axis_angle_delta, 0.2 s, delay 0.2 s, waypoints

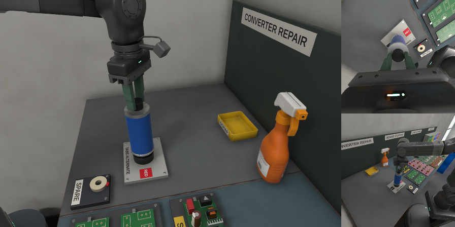R 517 -105 1142, 0 0 -100, -95 -31 0, 33. Base. Camera 212 -501 1434, 61 56 -56, 66 -75 -4

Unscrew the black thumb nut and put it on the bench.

position: 0.0 0.0 0.0; rotation: 0.00 0.00 1.00 49.1; gripper: 4.3
base: -0.1 0.0 0.0
